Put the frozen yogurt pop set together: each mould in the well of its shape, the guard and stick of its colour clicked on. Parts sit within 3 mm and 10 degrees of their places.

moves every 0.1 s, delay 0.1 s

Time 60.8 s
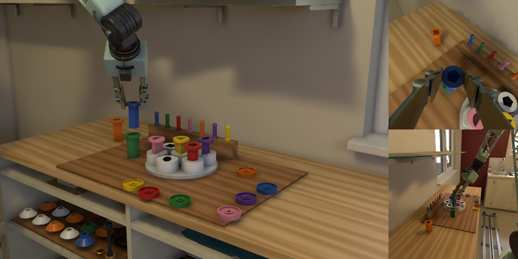C516 R455585631499577563600502500049e370441593

R558506496501503497500
R558507496501503497500
R557508496501504498500
R557510496
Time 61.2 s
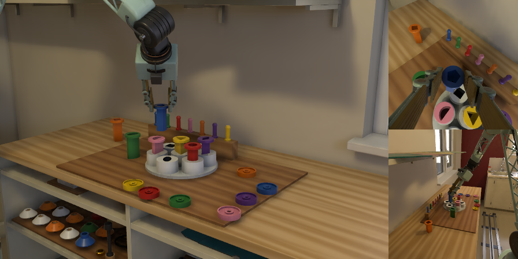C516 R479587629500577564600502498049e387449591

R555512497501503498500
R548517497
R537520498
R522520499
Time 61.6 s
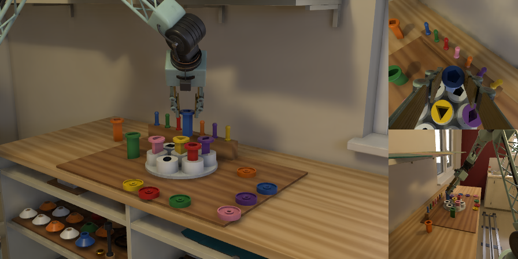C516 R498593628500577564600502497049e402459589

R509517500
R501511500500502498500
hold
hold
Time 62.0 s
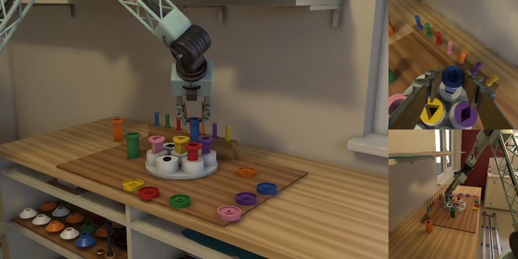C516 R500598628504576565600500495049e404461588

hold
hold
hold
R501502500500499500500
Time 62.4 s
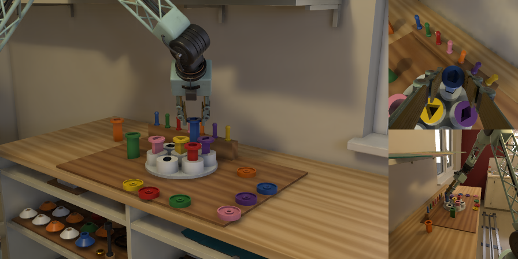C516 R500598628503576564600500495049e404461588

R501503501499499501500
R501506501499499501500
R500508501
R500511500
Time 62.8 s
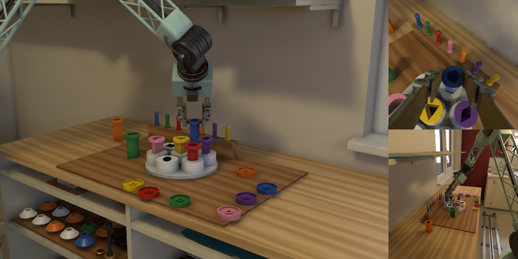C516 R500600628502577564600501496049e406462589

R500513500
R500517499
R500520499
R500518500
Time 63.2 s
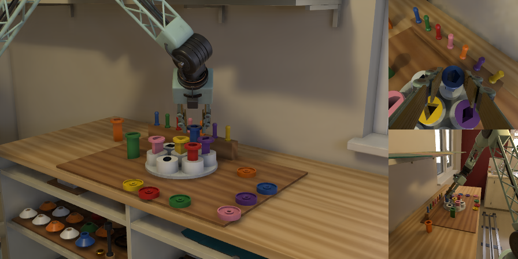C516 R500607628502577564600501496049e409465588

R500512500
R500506500
hold
hold
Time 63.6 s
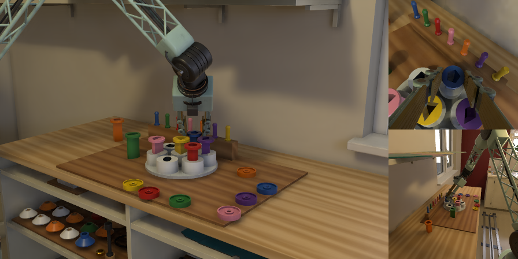C516 R500610628502577564600501496049e411466588

R500501500499500500513
hold
hold
hold
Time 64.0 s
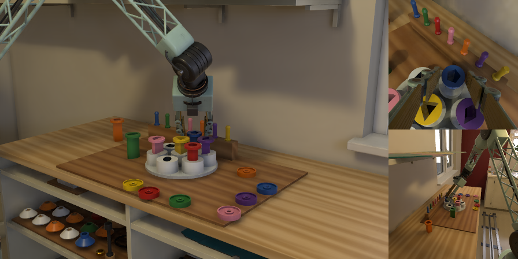C516 R500610628502577564600501496062e411466588

R500496500
R500490500
R498483500500500500508
R494477501
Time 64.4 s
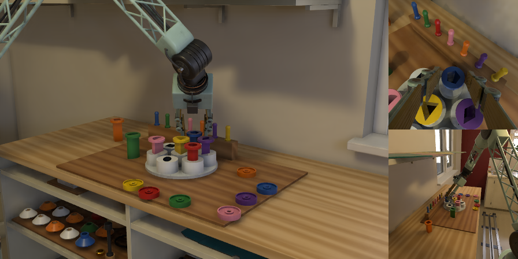C516 R500606628502577563600501496062e409465588

R483476502501501500500
R468480504502502500500
R455486506503503500500
R448491507503503500500
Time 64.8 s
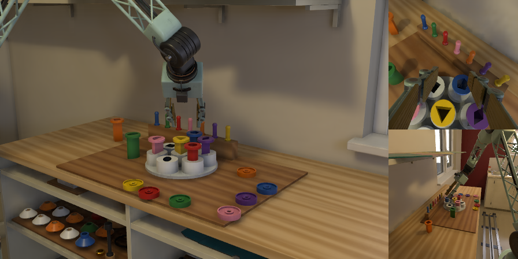C516 R488598630505576565600500492070e397456589

R446495507503503500500
R446497506503502500500
R446499506503502501500
R445502507503502502500
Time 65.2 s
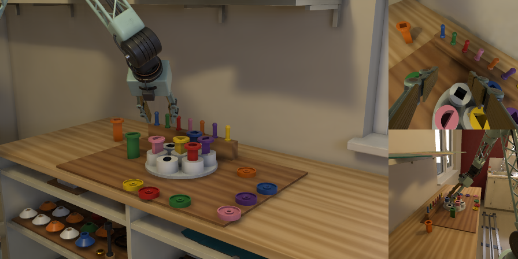C516 R467597632510573568599498487070e381446590

R449506507503502502500
R457512506502501501500
R470515504
R484515502
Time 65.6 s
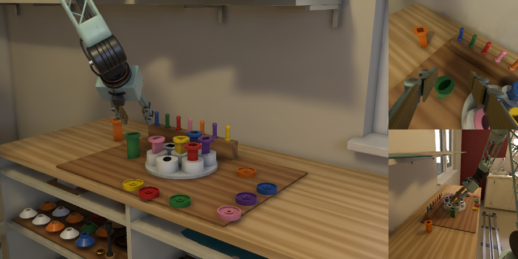C516 R449601635514570570598498483070e374442589

R495512500
R499507500500499502500
hold
hold
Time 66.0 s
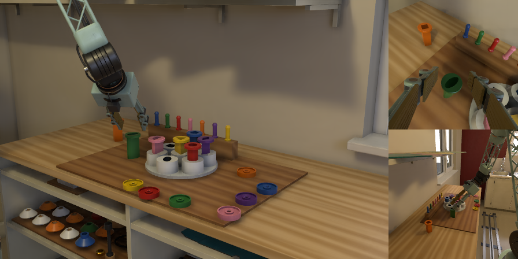C516 R447604634512570570599500483070e376444589

hold
R500507500
R500514500499499501500
R501518501
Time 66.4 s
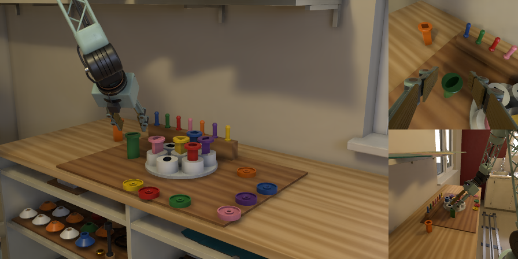C516 R447606635511571570599500484070e379445588

R501517501
R500514500
R500510499
R499504499
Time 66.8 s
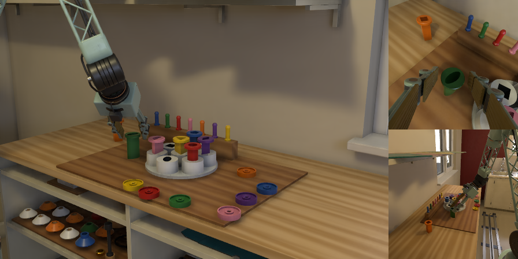C516 R447612635510571570599501485070e384448587

hold
hold
R500500500500500500470
hold
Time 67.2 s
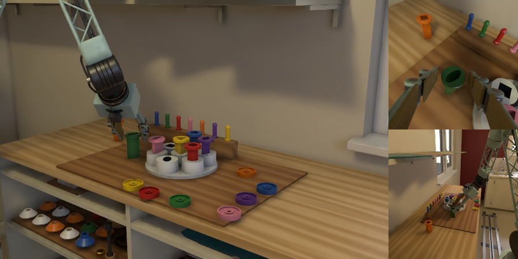C516 R447613635510571570599501485070e384448587

hold
hold
hold
hold
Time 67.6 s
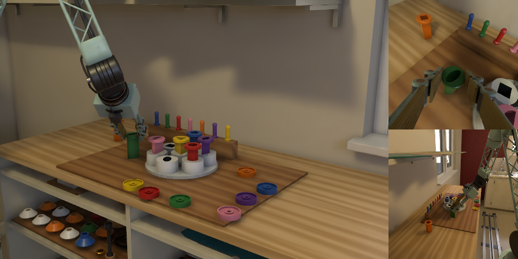C516 R447613635510571570599501485050e384448587

R500499500500500500490
R500494500500500500490
R501487500500499500490
R502474497500496500500
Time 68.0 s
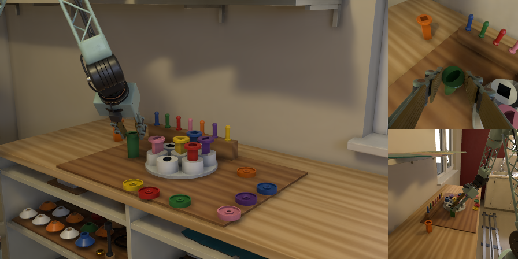C516 R447610635510571570599501485049e382447588

R505465494500493500500
R510461488501488500500
R516464483501483500500
R521469477502481500500
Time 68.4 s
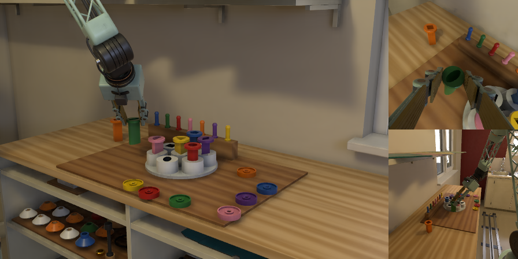C516 R451595630500572569600500500049e376444588

R523474473502481501500
R525479470502481501500
R527484468502481501500
R528488467502481500500
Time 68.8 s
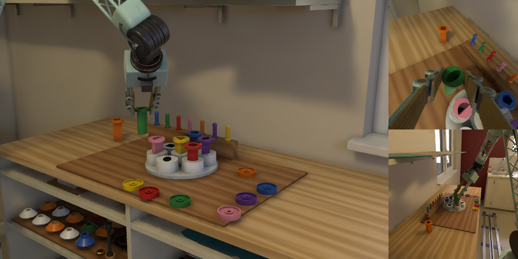C516 R461585618481572567596500527049e388451584

R528492467502482500500
R528496467501482500500
R529501467501482501500
R527509469501482501500
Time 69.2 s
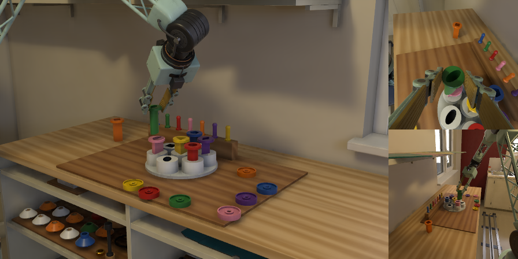C516 R473582604465571561586500550049e404462579

R524518472501483501500
R517529480501486500500
R511535488500490500500
R505531495
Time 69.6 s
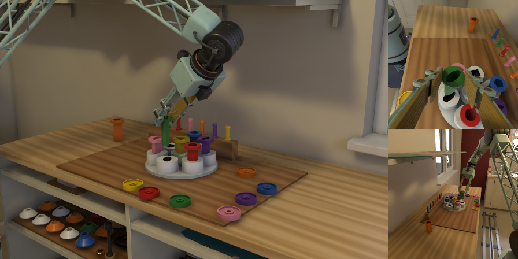C516 R480592595452570554575500567049e420477576

R502521499
R500510500
hold
hold
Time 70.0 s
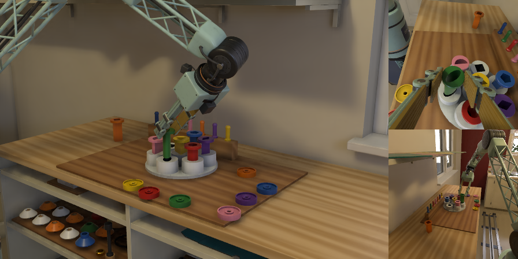C516 R481598595452570553574500567049e422479575

R500500500
R500501500500499500500
R500502500500498500500
R500503501499498500500
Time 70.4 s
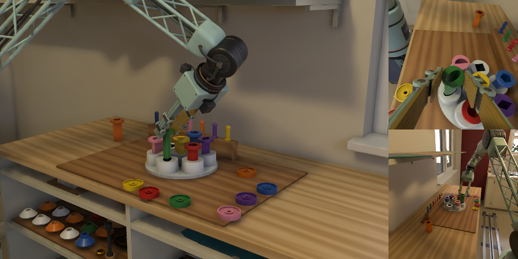C516 R481598595452571552573500568049e422479576

R500506501
R500508500
R500511499
R500513500
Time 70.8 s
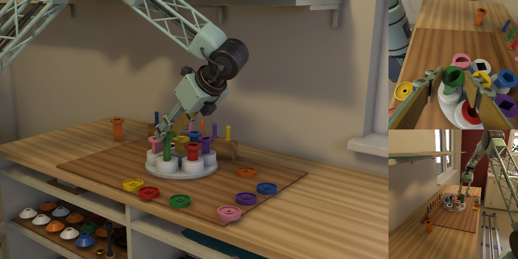C516 R481601595451571551572500569049e423481576

R500517500
R500519500
R500517500
R500512500
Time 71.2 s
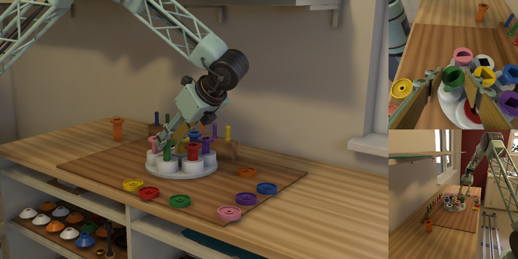C516 R481608595451571551573501569049e426484575

R500506500
hold
hold
R500501500500500499512
hold
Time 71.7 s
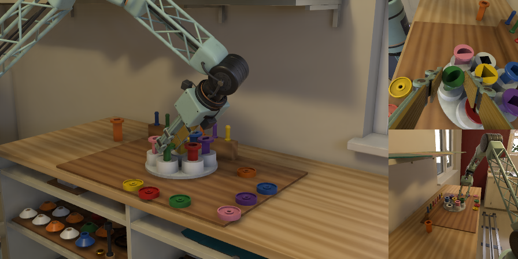C516 R481610595451571551573501569049e426484575

hold
hold
hold
R500500500
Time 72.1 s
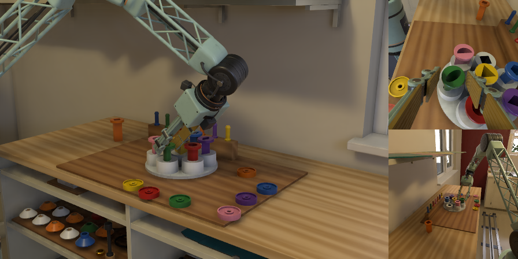C516 R481610595452571551573500569062e426484575

R500497500
R500490500
R499482502499500500509
R497477506
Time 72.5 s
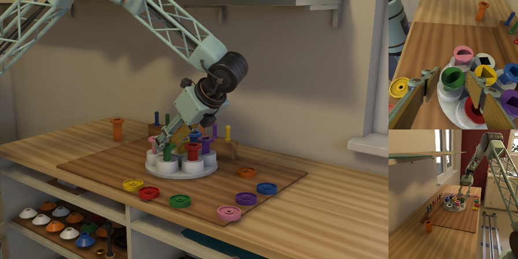C516 R481606595452571551573500569064e425482576

R491478516500502500500
R484483529500504500500
R477487541500508500500
R474492547500512500500
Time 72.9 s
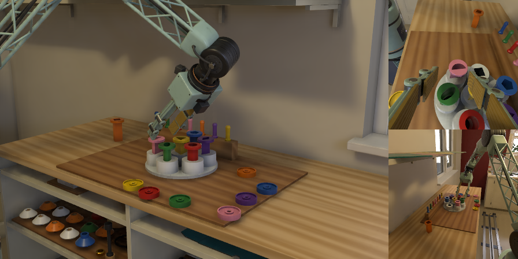C516 R475599606455572553576501564071e416472581

R473495548500514500500
R473497549499515499500
R473498549499515499500
R472498547499516499500
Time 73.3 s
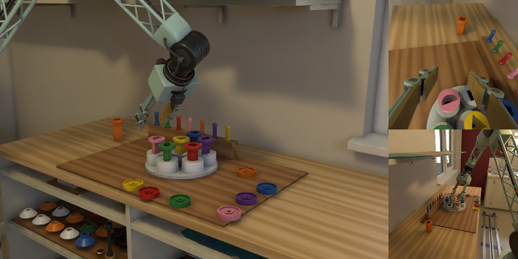C516 R463598626467573560588501548071e402460589

R473500548499516499500
R473499548499515499500
R473499548499515499500
R473499548499515499500
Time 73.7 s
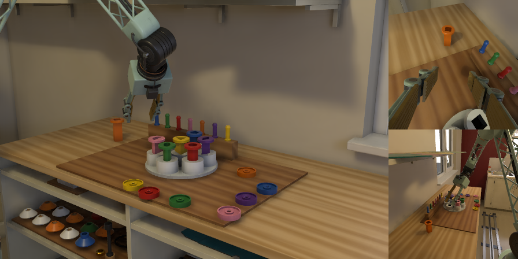C516 R452598646481574564596501528071e387449598

R473499548499515499500
R473500549500515499500
R472500549500515500500
R473500548499515500500
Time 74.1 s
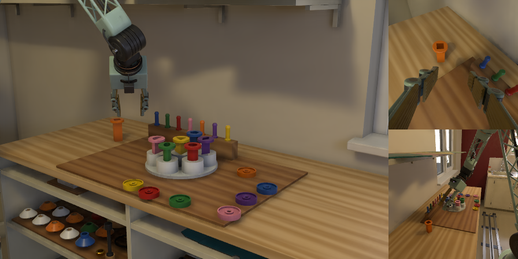C516 R440598666495575566600500507071e372441607

R473501548499515500500
R473503548499514499500
R475508545500511499500
R478512539500507500500
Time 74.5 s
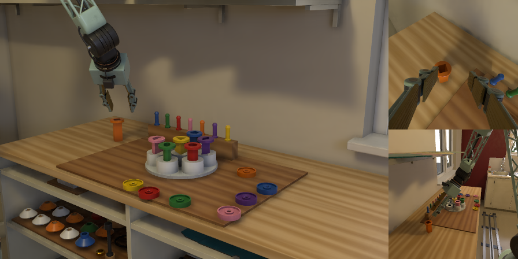C516 R429600686508577563599500488071e359436617

R485515527501504500500
R492515514
R498511504
R500506501
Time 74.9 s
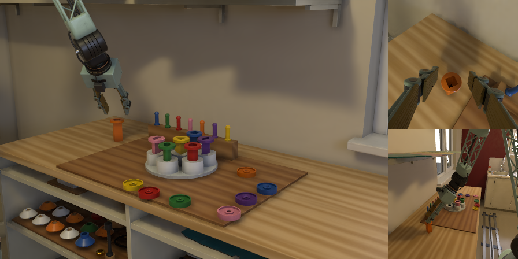C516 R425605693511577563599499484071e361437622

hold
hold
hold
hold
R500507500
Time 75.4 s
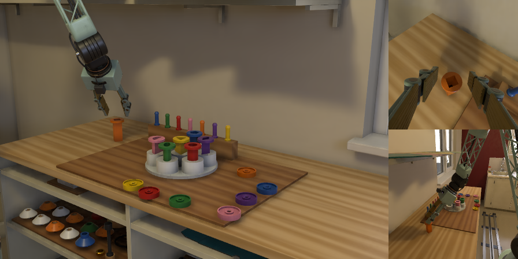C516 R425606693510576564599500484071e362438622

R500513500
R500518501
R499517500
R499514500
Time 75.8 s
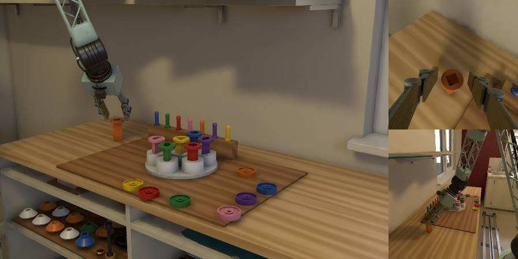C516 R425612693510576564599500484071e368441624

R500510500
R500505500
hold
hold
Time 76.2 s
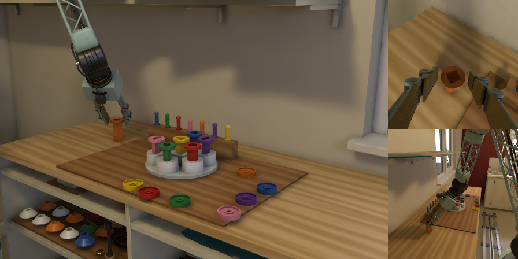C516 R425615693510576564599500484071e371442625

R500500500499500501469
R500500500
R500500500500500500500
hold
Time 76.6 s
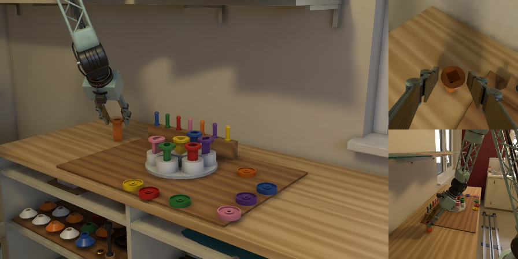C516 R425615693510577563599500484053e371442625

hold
hold
R500499500500500500490
R500494500500500500490
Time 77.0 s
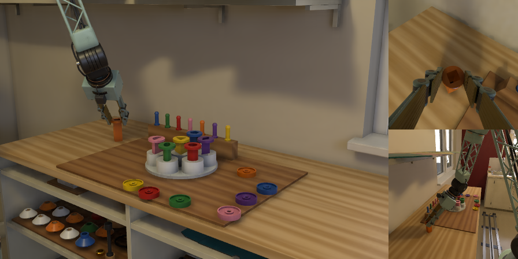C516 R425614693510577564599500484049e371442625

R501488498500501500490
R507482491500502500500
R515478482500504500500
R523478472500509500500
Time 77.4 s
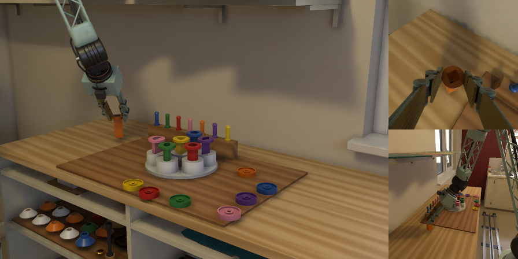C516 R428608690512577563598500481049e364439621

R528481466500514500500
R531485462500518500500
R532487461499519499500
R533488461499519499500
